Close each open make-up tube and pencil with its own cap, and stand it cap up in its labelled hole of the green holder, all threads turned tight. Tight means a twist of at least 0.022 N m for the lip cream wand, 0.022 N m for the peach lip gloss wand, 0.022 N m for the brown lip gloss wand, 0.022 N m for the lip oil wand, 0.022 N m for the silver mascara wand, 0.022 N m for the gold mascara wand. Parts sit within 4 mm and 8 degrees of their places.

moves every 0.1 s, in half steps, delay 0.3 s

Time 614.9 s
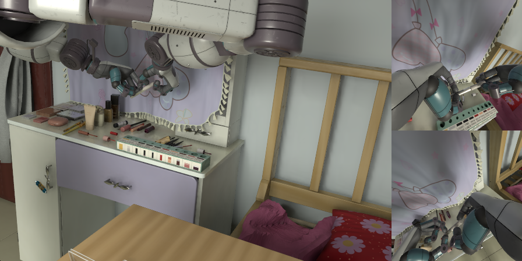C519 R465579585437559550577539550010t524536633i526580635m509554592e537513448 L452590593562564455442499419000t525456634i528431636m509444578e291534609

R503502501545466473500e487564460
R504502500540470476500
R502504499530476480500
R501500502524482485500
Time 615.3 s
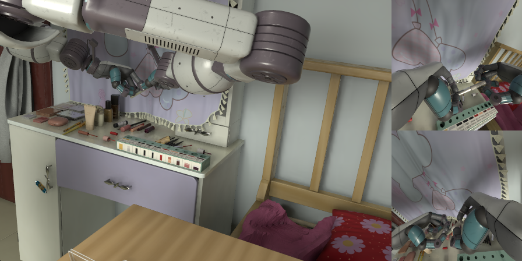C519 R465579585436556553560494580010t524536633i526580635m509554592e536523438 L452590593562564455442499419000t525456634i528431636m509444578e291534609

R501500502523484488500
R501502502523482488500
R503502501522482486500
R503500503524482485500
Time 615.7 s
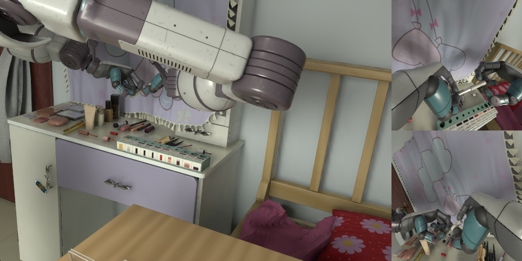C519 R465579585434554553542467585010t524536633i526580635m509554592e533534432 L453590593562564455442499419000t525456634i528431636m509444578e291534609

R501500502529478483500
R501502502534474478500e440610494
R501500502536472477500
R502498504541468475500
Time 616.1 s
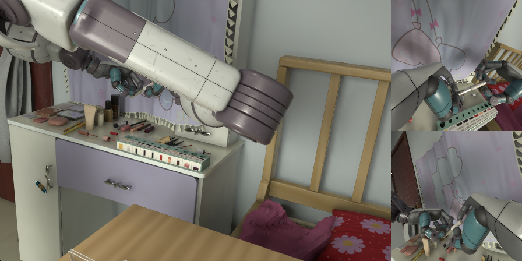C519 R465579586433552553527451583010t524536633i526580635m509554592e527550428 L452590593562564455442499419000t525456634i528431636m509444578e291534609

R499500503553458466500
R499498503562448457500
R498496505567444453500
R498496505568444452500
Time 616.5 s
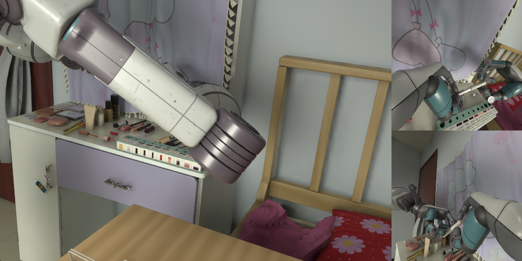C519 R466579586432551552501429571010t524536633i526580635m509554592e516570429 L452590593562564455442499419000t525456634i528431636m509444578e291534609

R497496503568442452500
R497494503568442452500
R495494504566442451500
R495494502565442449500
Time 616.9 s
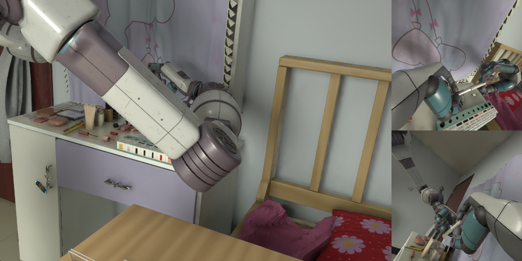C519 R465578586429549550458413526010t524536633i526580635m509554592e509581445 L453590593562564455442499419000t525456634i528431636m509444578e291534609

R496494502565444449500
R496496502559448454500
R496496502544460465500
R498496501528472474500
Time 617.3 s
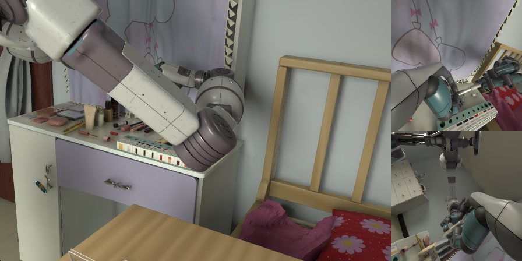C519 R464578586427550547433434466010t524536633i526580635m509554592e509578465 L453590593562564455442499419000t525456634i528431636m509444578e291534609

R498496501521482482500
R500498500516486486500e500494515
hold
R498500501
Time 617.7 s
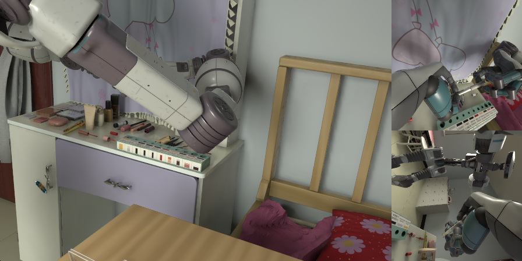C519 R464578586427553543436468430010t524536633i526580635m509554592e510572476 L452590594562564455442499419000t525456634i528431636m509444578e291534609

hold
hold
R500500500500498500500i500499500
R501498502500496500500t500504500i500496500
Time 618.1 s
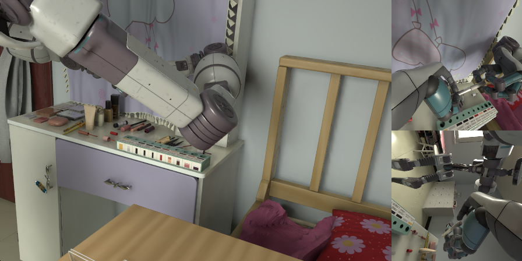C519 R464577586427554543439477425010t524536633i526580635m509554592e510571478 L452590593562564455442499419000t525456634i528431636m509444578e291534609

Ri500495500
R501500502498500501500i500495500
Rt500503500i500495500
Ri500495500
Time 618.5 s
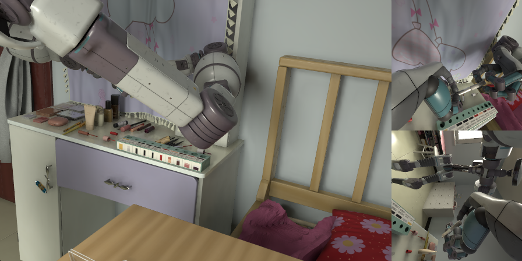C519 R464577586427554541440477423008t524538633i526578635m509554592e510571479 L452590593562564455442499419000t525456634i528431636m509444578e291534609

Rt500503500i500495500
Rt500503500i500495500
Rt500501499i500498499
R501500502498502501500t501504498i501496497m500500497
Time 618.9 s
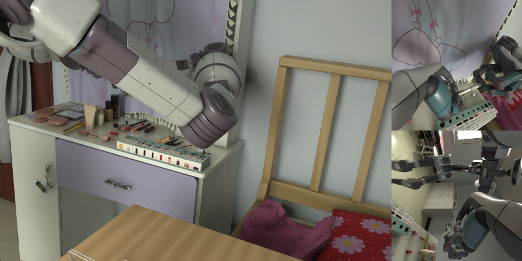C519 R464577586427554541440476424001t524541633i527572636m509554592e510571479 L452590593562564455442499419000t525456634i528431636m509444578e291534609

R501500502490508507500t501507496i501493495m500499496
R501500502480516513500t501508496
R500502500468526521500t501509496i501492496m500500496
R501502502458534529500m500500496
R503502501445544538500m500500496
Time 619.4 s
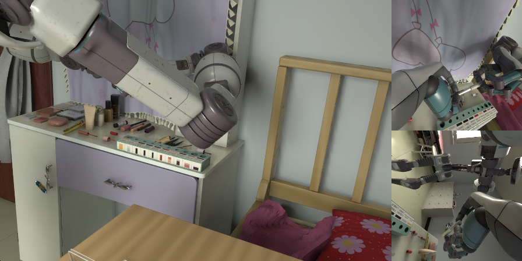C519 R464577586427554541438473426000t524542633i527570635m509554590e510571479 L452590593562564455442499419000t525456634i528431636m509444578e291534609

R503504501436552544500m500500496
R502504499433556547500t502508497m500500496
R504504498432558548500
R503502497432558548500m500501497
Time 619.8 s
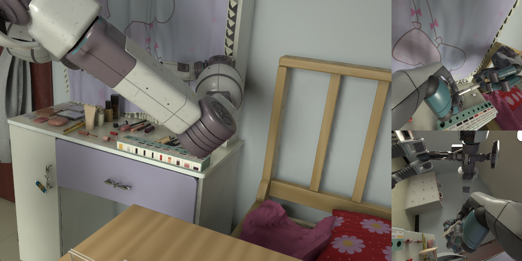C519 R464577587426553542432444453000t524543632i527570635m509553585e509575472 L452590594562564455442499419000t525456634i528431636m509444578e291534609

R501502497432558548500
R499504498433558547500
R499504498433560547500t501508497m500501498
R498504496433560547500
